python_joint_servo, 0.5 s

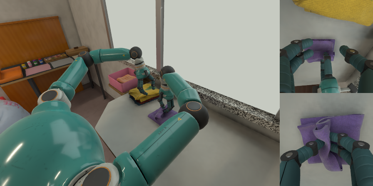R joints 127 34 -77 69 -84 91 -26, 590 15 47, -2 2 -100, -3 -100 -2, 4, tips 0 -12 144, 12 9 145, -12 10 145. L joints 130 72 -81 94 -68 76 48, 583 144 125, 9 -31 -95, 99 -2 10, 49, tips 0 34 145, 12 -33 146, -12 -32 146. Torso joints 276. Base. Camera 105 -401 598, 50 66 -56, 77 -64 -8
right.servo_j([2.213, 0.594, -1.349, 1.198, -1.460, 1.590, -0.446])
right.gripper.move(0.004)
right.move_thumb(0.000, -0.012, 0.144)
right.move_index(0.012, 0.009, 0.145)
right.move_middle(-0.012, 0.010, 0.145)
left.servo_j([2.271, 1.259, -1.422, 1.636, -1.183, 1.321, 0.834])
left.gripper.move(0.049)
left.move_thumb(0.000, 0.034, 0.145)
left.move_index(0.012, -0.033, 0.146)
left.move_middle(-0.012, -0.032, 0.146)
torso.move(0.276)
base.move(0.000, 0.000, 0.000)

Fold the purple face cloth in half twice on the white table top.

right.servo_j([2.206, 0.584, -1.353, 1.192, -1.466, 1.582, -0.446])
right.gripper.move(0.000)
right.move_thumb(0.000, -0.005, 0.141)
right.move_index(0.012, 0.003, 0.143)
right.move_middle(-0.012, 0.006, 0.144)
